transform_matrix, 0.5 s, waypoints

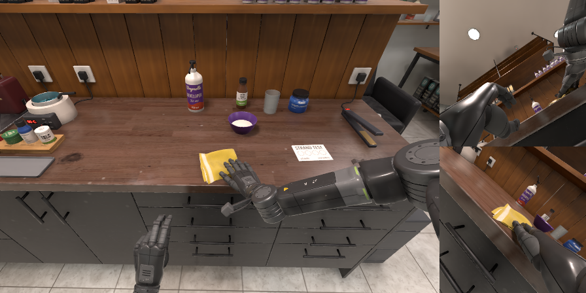R 541 -57 865, 34 11 -93, 89 29 36, 30, tips 56 104 74, 27 144 96, 4 154 101, -18 145 98, -40 123 85. L 386 142 906, 99 -12 -12, -12 1 -99, 30, tips 11 -28 124, 21 -75 126, 4 -73 126, -10 -43 56, -22 -42 51. Base. Head 0 39. Camera 82 0 1445, 77 0 -64, 0 -100 0
right matrix: -0.309 0.888 0.339 0.541 0.951 0.290 0.107 -0.057 -0.003 0.356 -0.935 0.865; gripper: 0.030; thumb: 0.056 0.104 0.074; index: 0.027 0.144 0.096; middle: 0.004 0.154 0.101; ring: -0.018 0.145 0.098; little: -0.040 0.123 0.085
left matrix: -0.120 -0.120 0.986 0.386 -0.993 0.015 -0.119 0.142 -0.001 -0.993 -0.121 0.906; gripper: 0.030; thumb: 0.011 -0.028 0.124; index: 0.021 -0.075 0.126; middle: 0.004 -0.073 0.126; ring: -0.010 -0.043 0.056; little: -0.022 -0.042 0.051
base: 0.000 0.000 0.000
head: -0.002 0.682

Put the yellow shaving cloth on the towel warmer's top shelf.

right matrix: -0.421 0.851 0.314 0.544 0.907 0.394 0.147 -0.060 0.001 0.347 -0.938 0.863; thumb: 0.056 0.104 0.075; index: 0.027 0.143 0.097; middle: 0.005 0.152 0.104; ring: -0.018 0.145 0.097; little: -0.040 0.123 0.086
left gripper: 0.031; ring: -0.010 -0.042 0.056; little: -0.022 -0.041 0.051
head: 0.000 0.680
